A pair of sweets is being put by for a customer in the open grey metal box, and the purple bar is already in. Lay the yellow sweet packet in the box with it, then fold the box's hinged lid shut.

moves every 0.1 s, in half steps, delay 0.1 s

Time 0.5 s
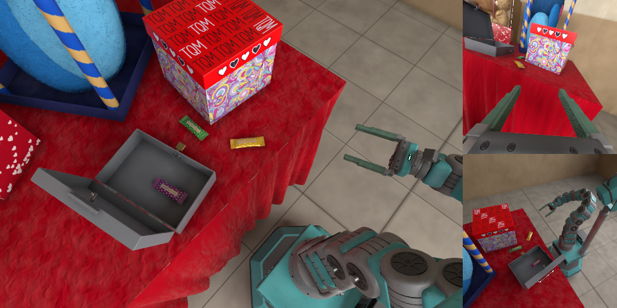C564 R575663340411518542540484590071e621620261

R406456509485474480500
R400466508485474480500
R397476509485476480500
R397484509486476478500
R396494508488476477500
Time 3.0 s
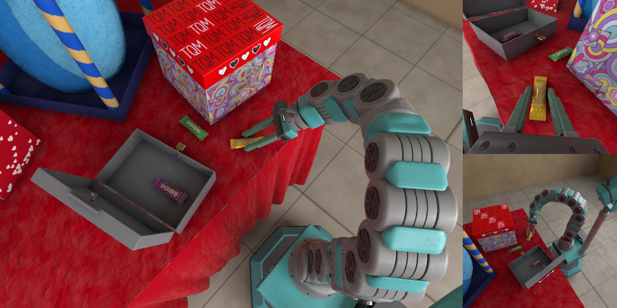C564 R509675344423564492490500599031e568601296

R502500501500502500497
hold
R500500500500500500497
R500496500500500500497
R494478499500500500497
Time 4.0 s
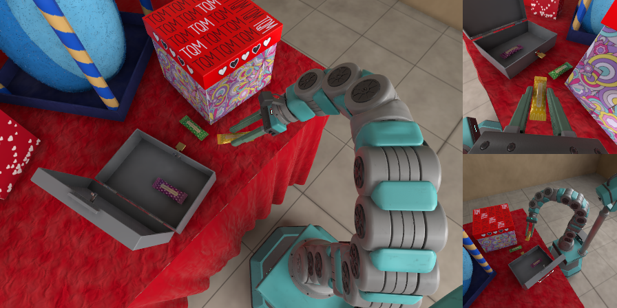C564 R496661340425566493491500600029e557597288

R403468472501500498500
R403474472501500498500e436504471
R401480471e435508473
R399484470500500500500
R401490471501500498500
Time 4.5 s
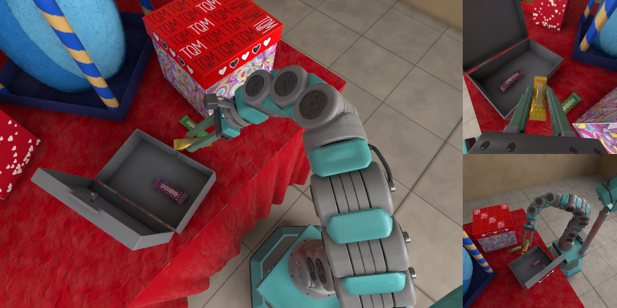C564 R469654332427568493490500600029e540598281

R401494471501500498500
R409498473
R422504478500502500500
R439508484
R457508489500500500500
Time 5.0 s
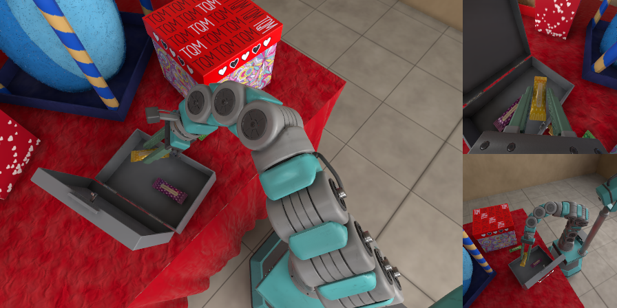C564 R447655325429570493491500600029e528601278

R480506495
R496500500
hold
hold
hold
hold
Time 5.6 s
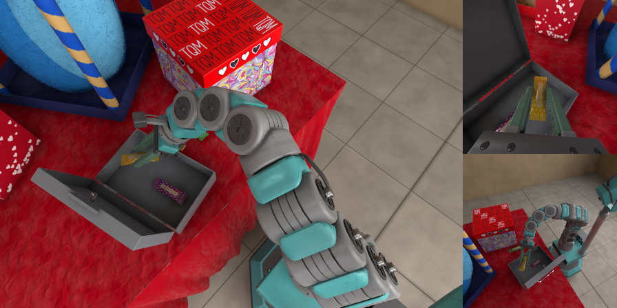C564 R442656324429570493490500600029e525602278

hold
R504496502
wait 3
R500520500
R497542501e486520496
R496554500499500502500
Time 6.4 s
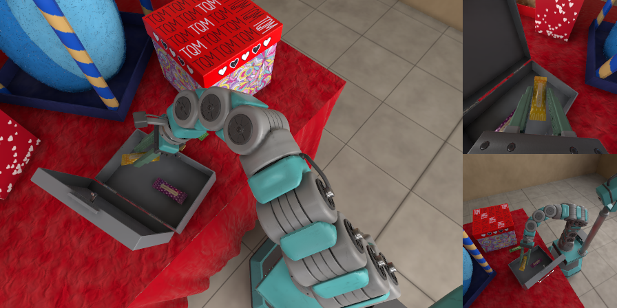C564 R442659324429570493490500600029e523604278

R497554501
R500548500
R499536502
R500526500
R503518499500502500513
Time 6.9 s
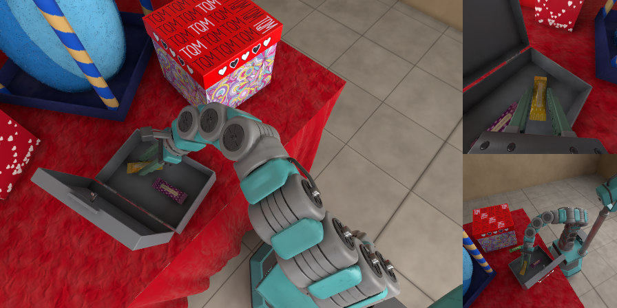C564 R441672325429570493490500600029e522608279

R503510499
hold
hold
hold
hold
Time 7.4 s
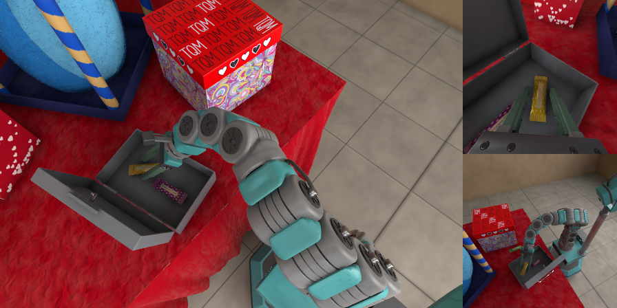C564 R441674324429570494491500600042e522608279

hold
R504472502504496500500
R504450502508494501500
R503462499506496501500e516480498
Re525478513
Re531480525
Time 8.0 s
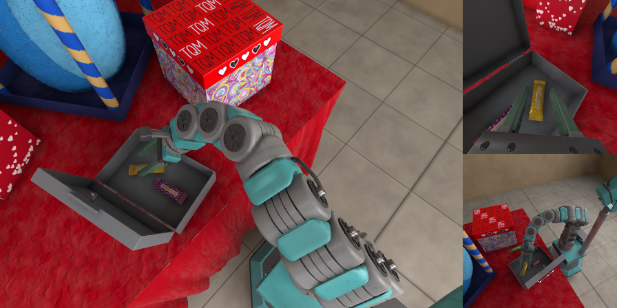C564 R441667324429570494488496599042e525604279

R502498501e532482527
Re530486526
Re528488526
Re528490526
Re527492527
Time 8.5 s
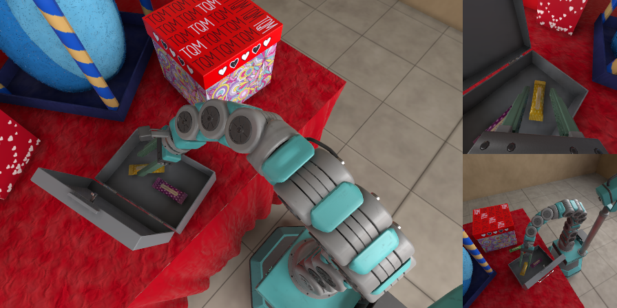C564 R441667324429570494488496599042e533600287

Re525496527
Re524498526
Re522498525
Re522500525
Re520502524
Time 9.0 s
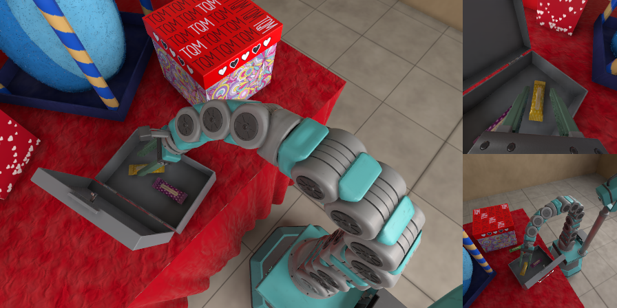C564 R441667324429570494488496599042e539600295

Re520504524
Re517504525
Re517506525
Re516508523
Re514508522
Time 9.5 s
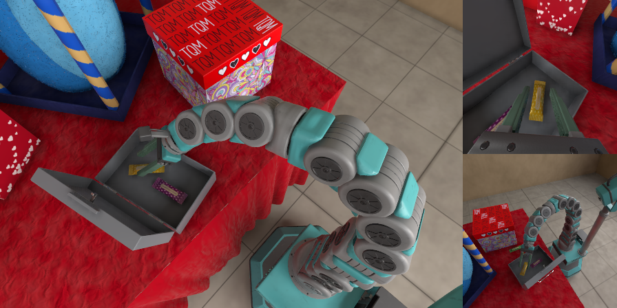C564 R441667324429570494488496599042e544601302

Re514508522
R502482501505496502497
R505448498518490504500e515486487
R507428494527486503500e517476472
R509432491531482503500
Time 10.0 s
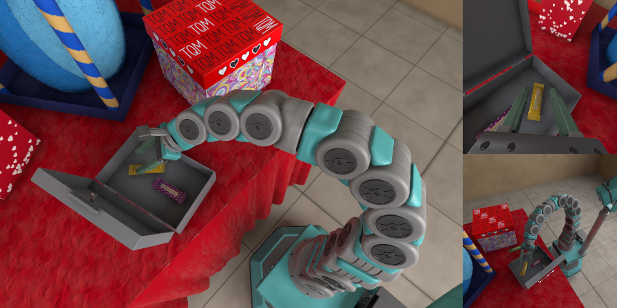C564 R442658324428569498482484597039e548599302

R507448490532480501497
R507456490530482500500
R507460490530482500497
R507462490532482501500
R507464490530482500500
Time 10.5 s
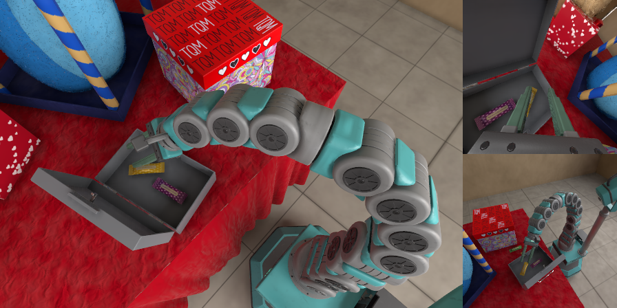C564 R443646321427569506466457583033e551595294

R508466488531482499500
R506468487531482499500
R506472487532482497500
R507474485530482496500
R507476485530484496500
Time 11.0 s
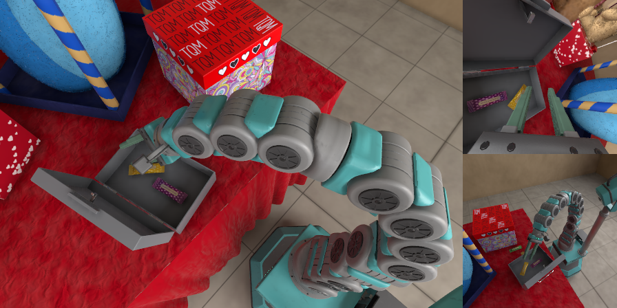C564 R445638317427567514452436560033e553592287

R505476485531484494500
R505476485530482492500
R505476485529482493500
R505476485531482494500
R505474485532484492500
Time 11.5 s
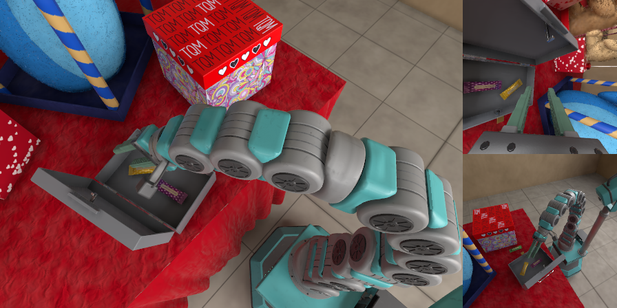C564 R446631313428566522440426530033e554590279

R503474484530484492500
R503476484528482491500
R503476484528482491500
R503478484531482490500
R502480481529482489500
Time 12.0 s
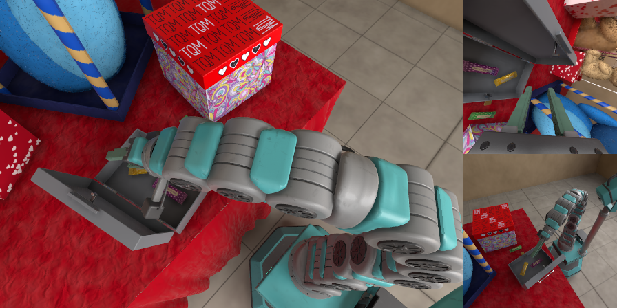C564 R446625308430565529431427498033e554588272

R502480481529484489500e497496483
R502480481529484489500
R500480480528482486500
R500482480528484486500
R500484480528484486500
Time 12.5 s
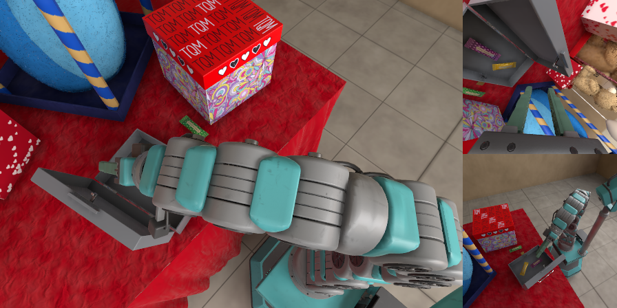C564 R446620302433565536426441468033e552587267

R498482479528482486500
R496484480528482486500
R497488481527484484500
R498488479527484484500
R496486479527484484500
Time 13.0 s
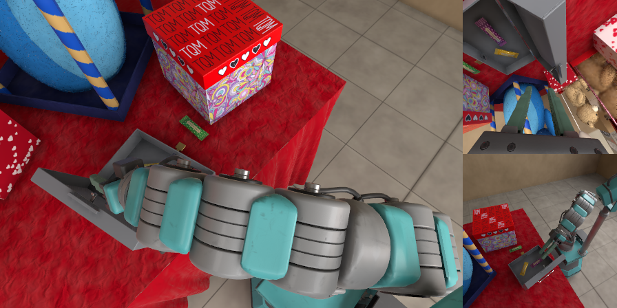C564 R445616296436564543426464443033e549587261

R495486476527482484500
R493488477525482483500e483498490
R495492478526484481500e482498496
R493494477526484481500e478500495
R489496475526482481500e477502488
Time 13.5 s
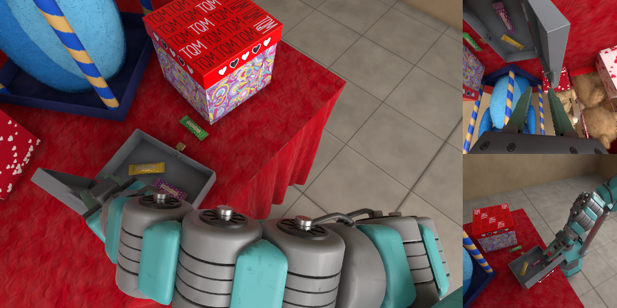C564 R443613289439563548433493426033e544587258

R489496475524482480500e475504482
R491494476523484482500e476504485
R490496478523486484500e477504488
R491500481518488484500
R491502485515490487500
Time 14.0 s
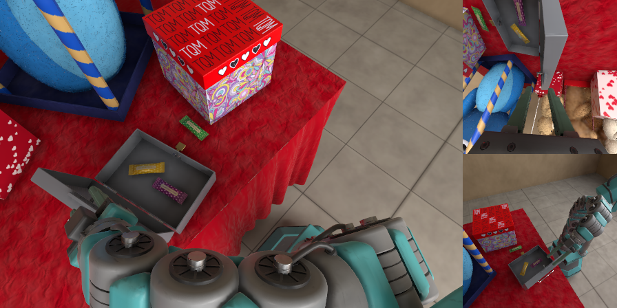C564 R440613283442562553446520418033e538587254

R493502490510492491500
R498500495
hold
hold
R496514509499500502493
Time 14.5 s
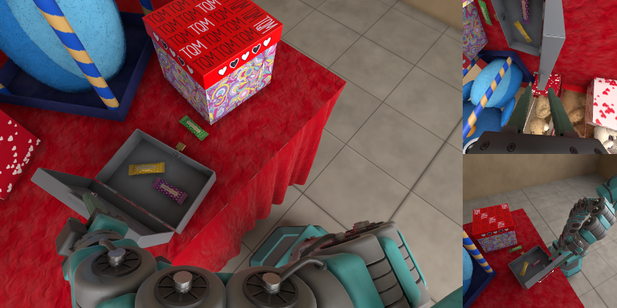C564 R439613281443562554450526417033e537588252

R491528516
R491530516
R494526513
R496518509500500500493
R498512505500500500493
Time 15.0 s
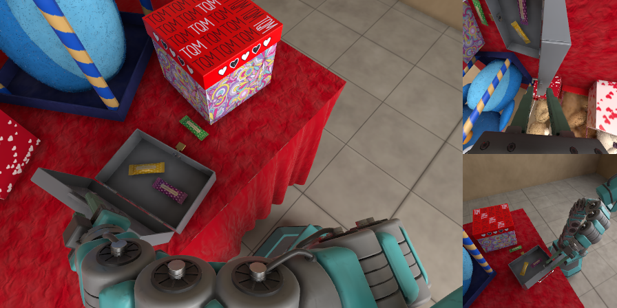C564 R437620284443562554450525417022e536589254

R499506502500500500493
R501504503500500500493
R501502503500500500494
R502500501500500500495
R502498501500500500497
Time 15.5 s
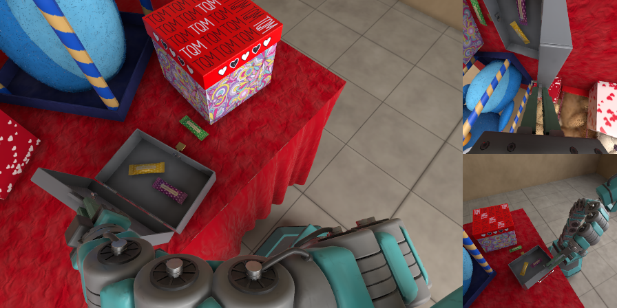C564 R436622285443562554450525417006e536589254

hold
R502498501
R507496510494500504497e506496520
R513492519488500508500
R519490530480500511500
R525490537476500514500
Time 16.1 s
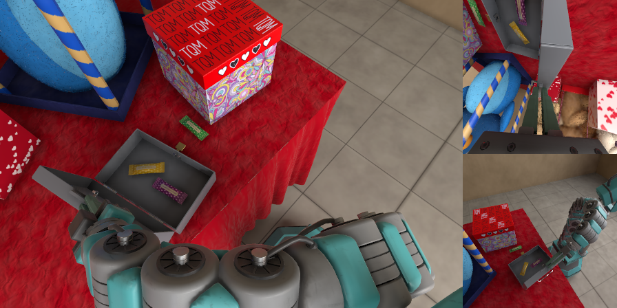C564 R438621287440563550449519416006e541588261

R529492544473500516500
R532494547470500517500
R533498550468500517500
R531502549468500517500
R531506549468500517500
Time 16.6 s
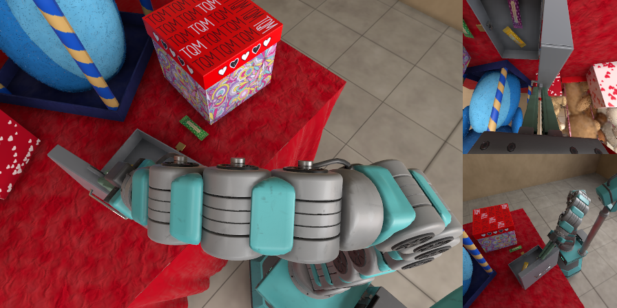C564 R445620299430563533449487415005e556589281

R531510549470500517500
R529514548470500517500e555534582
R530518546470500517500
R530522546468500517500
R530526546468500517500
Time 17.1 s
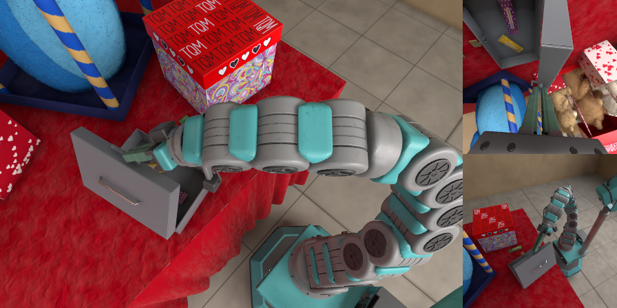C564 R453624312419557515454454424005e571599303

R529530544468502517500
R527534543469502515500
R526538540470502513500
R524542539468504512500
R523546537468504512500e533566530
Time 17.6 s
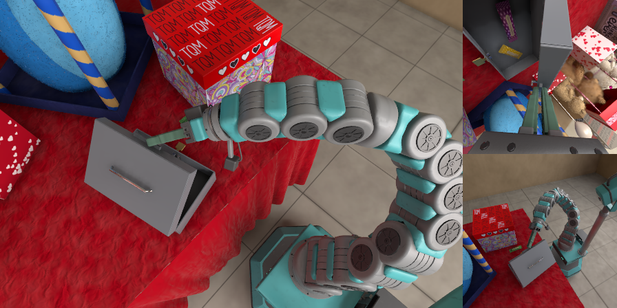C564 R460633323410544500464427442006e583618319

R521548531468502512500e533558515
R517546525471502511500e525544507
R514544522472502509500e521526498
R512546518474502510500e516514494
R512552516472500509500e513518499
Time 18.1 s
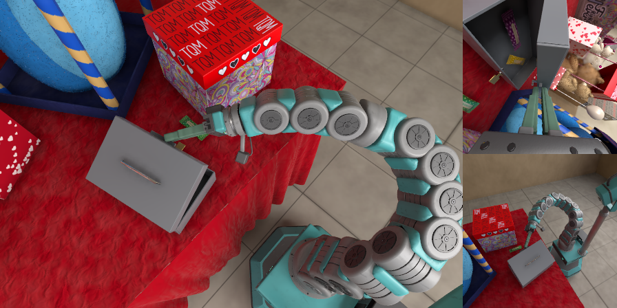C564 R464645331405530492475410466006e590631320

R511554516470500508500e509524509
R508550512472500509500e506524511
R507544510474500508500e505522513
R506540507480500506500e502520514
R505530504485500504500e501516512
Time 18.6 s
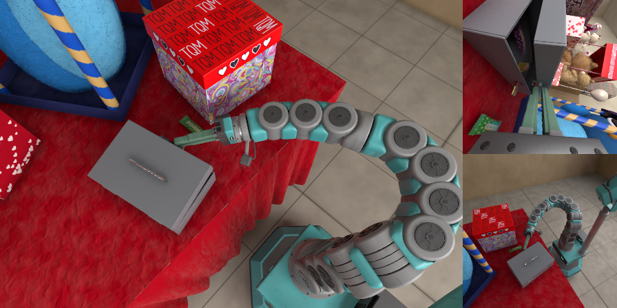C564 R466658334402515486486401490006e592640324

R503522503488500501500e499506508
R502514501491500500511e497496503
R502508501
hold
R502500501
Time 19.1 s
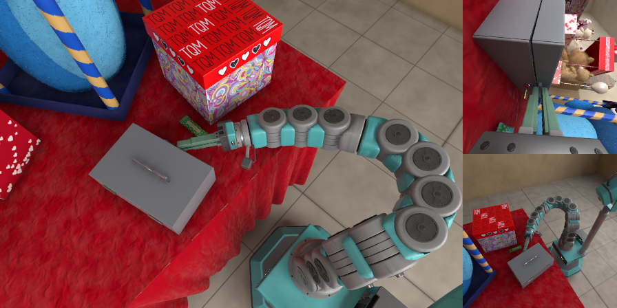C564 R466662334402511485490401498006e592642326

hold
hold
hold
hold
R500500500
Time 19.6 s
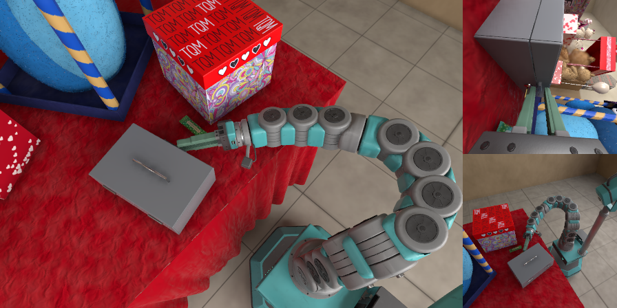C564 R467662335402512485488401498017e592641326

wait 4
R499500497
hold
hold
hold
R517490510497500497500e506470487
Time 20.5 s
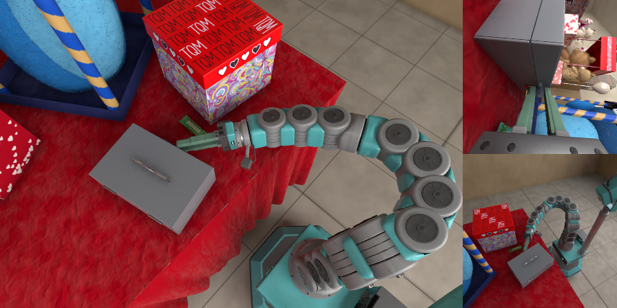C564 R466662334402512485488401498017e592641326

R537480521494502493540e508440473
R544468524489502484540e503414460
R542460519484502477540e489402451
R536458518481504474540
R528460510481506474540
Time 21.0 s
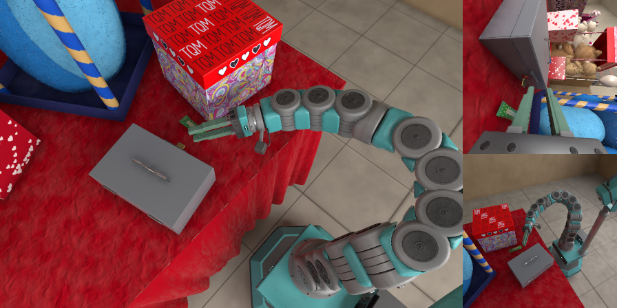C564 R476655340404524485475404508029e592624317

R521462507484508477540
R515470505485506480537
R513474506487504485500
R508482501490504489500
R504490502
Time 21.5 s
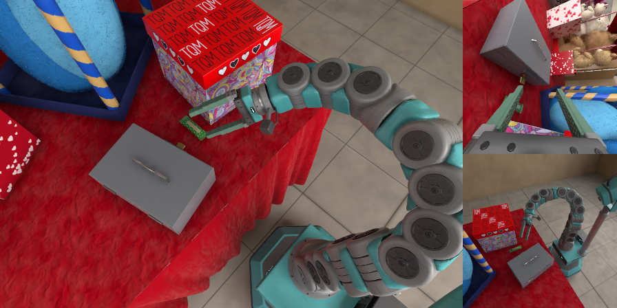C564 R481646341410541486457413524079e582604305

hold
R502500501500500500500
hold
hold
hold
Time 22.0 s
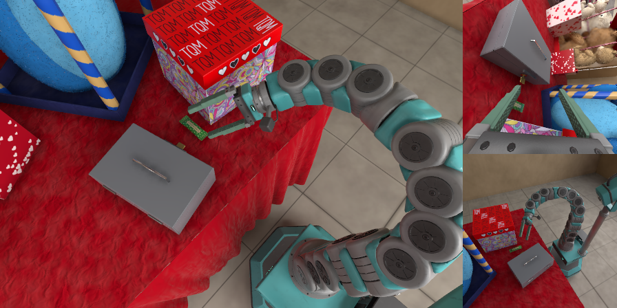C564 R481646341410542486456414524080e582604305

hold
hold
hold
hold
hold
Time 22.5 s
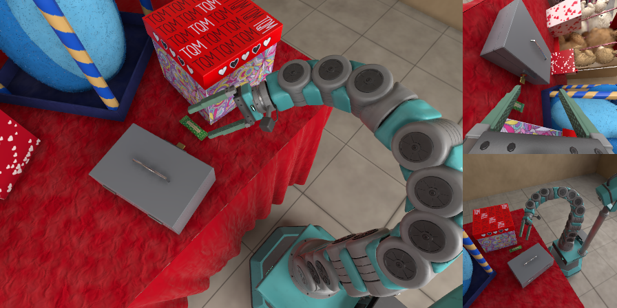C564 R481646341410542486456414524080e582604305

done
